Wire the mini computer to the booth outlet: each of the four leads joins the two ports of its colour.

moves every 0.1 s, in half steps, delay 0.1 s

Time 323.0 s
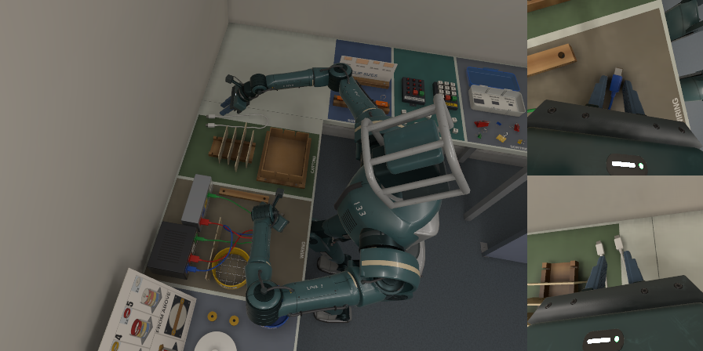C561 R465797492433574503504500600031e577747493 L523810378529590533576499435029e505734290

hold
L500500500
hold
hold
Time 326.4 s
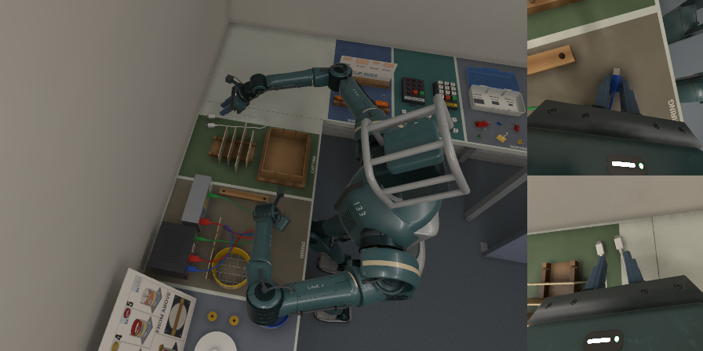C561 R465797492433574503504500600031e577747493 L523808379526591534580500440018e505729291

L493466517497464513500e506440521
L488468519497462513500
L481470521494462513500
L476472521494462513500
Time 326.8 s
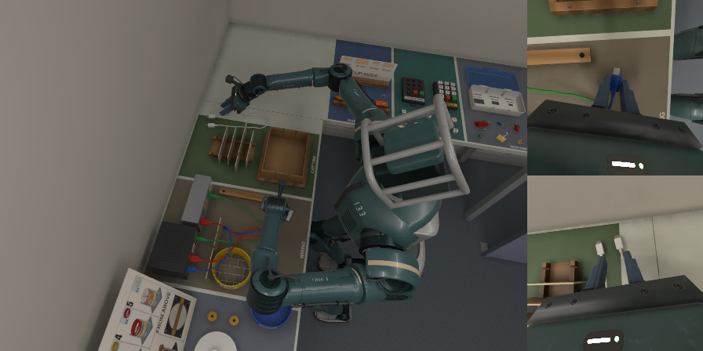C561 R465797492433574503504500600031e577747493 L522802382510593535591506459018e506720294

L470478522497462513500
L466484521497462513500
L461488517497462513500
L458490511495460512500
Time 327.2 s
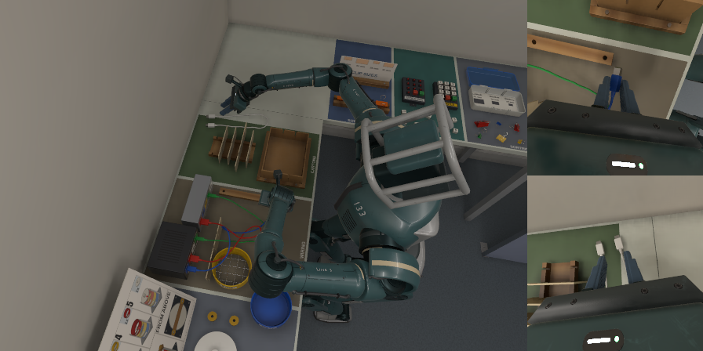C561 R465797492433574503504500600031e577747493 L514797387490594532598515488018e508711304

L458492505495460512500
L456494501495462514500
L454496497495462514500
L454498494494462513500e508484531
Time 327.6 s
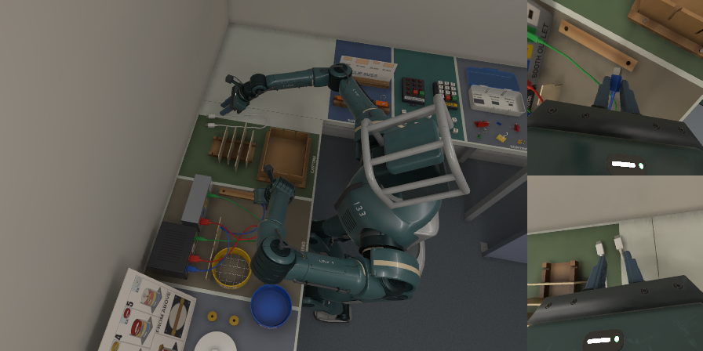C561 R465797492433574503504500600031e577747493 L505796387473594523596524515018e509708310

L456498493495462512500e509486532
Re497492500 L458498490497462513500
L458500487495462514500
L458500487494462513500
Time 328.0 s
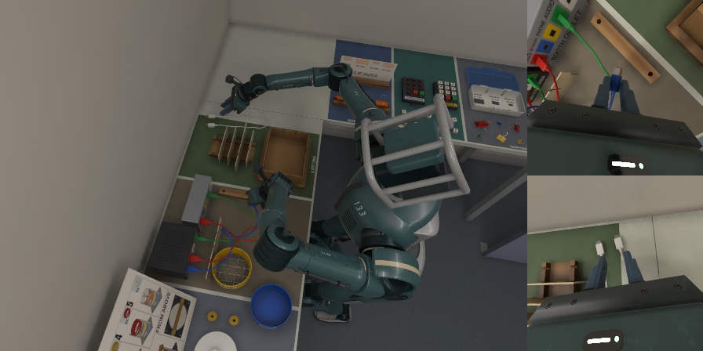C561 R465797492433574503504500600031e577746493 L496796385460591511586533539018e511705317

L458502487494464513500
L459502486495464512500
L461504484497462513500
L461504484495462514500
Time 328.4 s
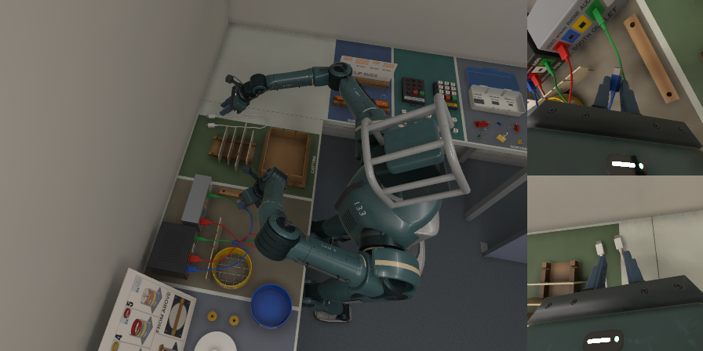C561 R465797492433574503504500600031e577746493 L487796383451587496569542559018e512707323

L461504484494462513500
L461504484495462512500
L462506483497462513500
L465506482495464514500e494536522
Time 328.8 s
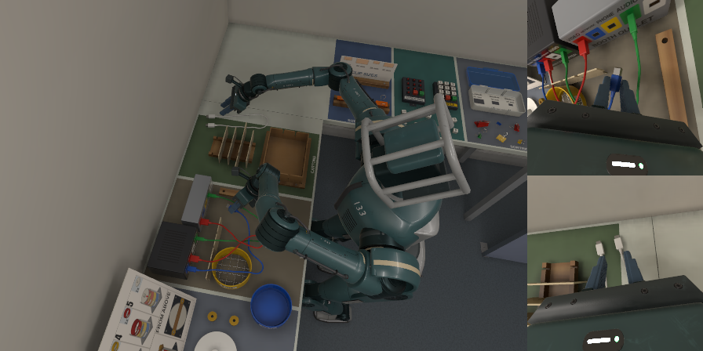C561 R465797492433574503504500600031e577746493 L479798379447582478547549573018e512710329

L465506482494464513500e491546516
L468508482495464512500e488554514
L475506486496466510500e492546515
L482504490496472510500e497536513
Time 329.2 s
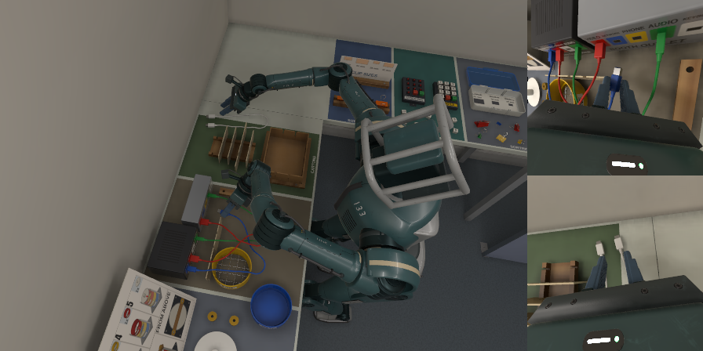C561 R465797492433574503504500600031e577746493 L473799376448577462522555580018e510720332

L491502495
L498500499500496503500
L500500500
L500500500500500500500
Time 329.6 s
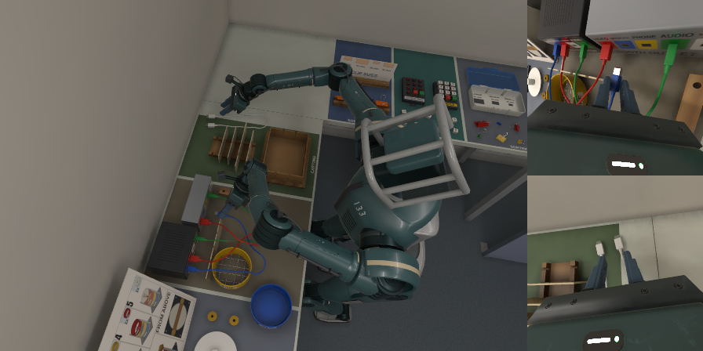C561 R465797492433574503504500600031e577746493 L472799375449575458515556581018e510722333

hold
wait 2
L485500502
L471500506
L465502506
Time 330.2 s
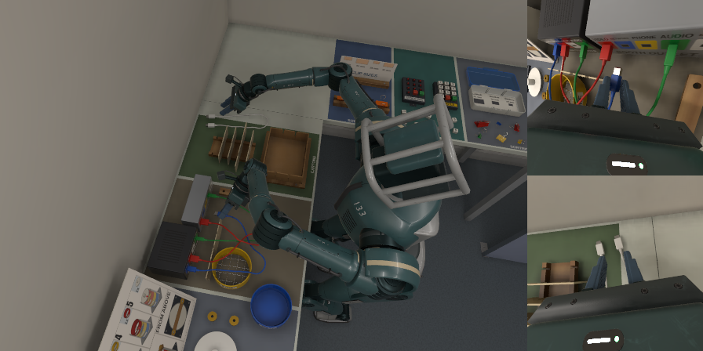C561 R465797492433574503504500600031e577746493 L470799375449575458515557581018e510723334

L468502506e497520503
L476506503e494526500
L486512501e494528495
L492510501e497518497
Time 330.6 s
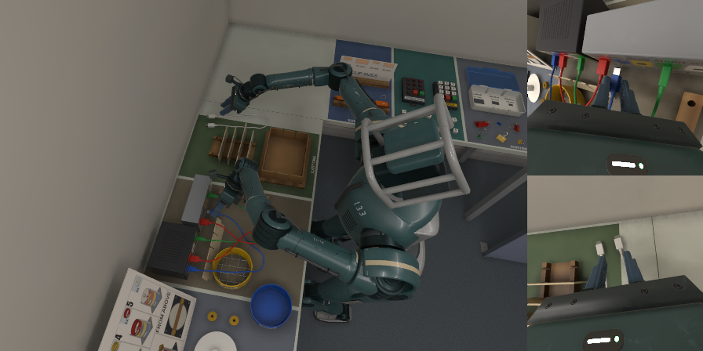C561 R465797492433574503504500600031e577746493 L464800377449575458515557581018e510727334

L490504502e500508503
L487500502
L486500504
L480500504
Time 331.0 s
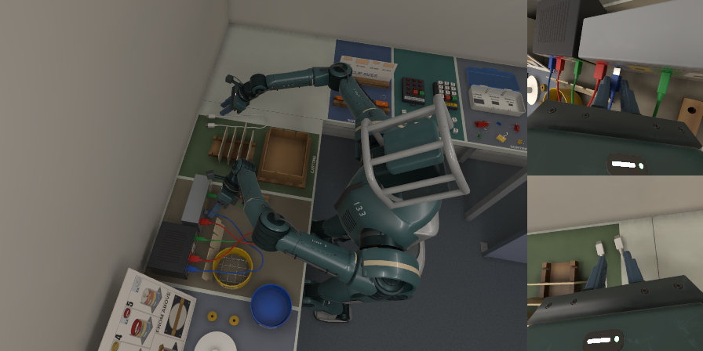C561 R465797492433574503504500600031e577746493 L462801377449575458515557581018e510730335

L478498504
L476498503
hold
hold
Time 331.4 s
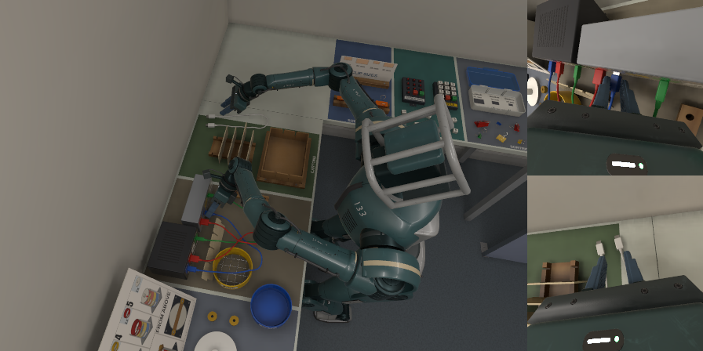C561 R465797492433574503504500600031e577746493 L460801377450575457516557581018e510731336

L473500503
L462498507
L465498506
L472498505
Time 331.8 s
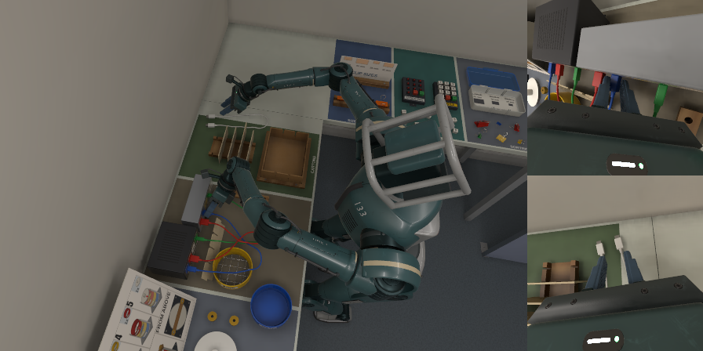C561 R465796492432574503504500600031e577746493 L459801378451575456516557581018e511732337

L486500501
L498500499
L501500498
L503498500
